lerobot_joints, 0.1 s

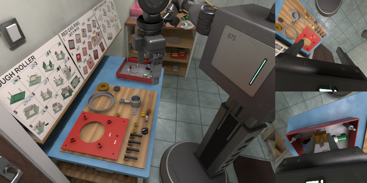R joints 87 105 -127 116 -53 -16 129, 174 -590 77, 0 -1 -100, 57 82 -1, 39. L joints 143 -9 -118 89 -52 53 -167, 454 -48 487, 0 0 -100, 0 100 0, 110. Torso joints 853. Base. Camera 621 331 779, -24 -69 -69, -94 33 0
{"right_j1.pos": 86.7, "right_j2.pos": 105.2, "right_j3.pos": -126.7, "right_j4.pos": 115.7, "right_j5.pos": -52.9, "right_j6.pos": -15.7, "right_j7.pos": 129.5, "right_grip.pos": 36, "left_j1.pos": 142.9, "left_j2.pos": -9.0, "left_j3.pos": -118.2, "left_j4.pos": 88.5, "left_j5.pos": -51.6, "left_j6.pos": 53.0, "left_j7.pos": -167.1, "left_grip.pos": 100, "t1.pos": 852.9, "forward.pos": 0.0, "left.pos": 0.0, "turn_left.pos": 0.0}

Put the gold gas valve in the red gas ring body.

{"right_j1.pos": 84.5, "right_j2.pos": 103.4, "right_j3.pos": -128.8, "right_j4.pos": 114.1, "right_j5.pos": -48.0, "right_j6.pos": -15.6, "right_j7.pos": 129.1, "right_grip.pos": 27, "left_j1.pos": 143.0, "left_j2.pos": -8.9, "left_j3.pos": -118.1, "left_j4.pos": 88.7, "left_j5.pos": -51.6, "left_j6.pos": 52.9, "left_j7.pos": -167.0, "left_grip.pos": 100, "t1.pos": 853.0, "forward.pos": -0.1, "left.pos": 0.0, "turn_left.pos": 0.0}
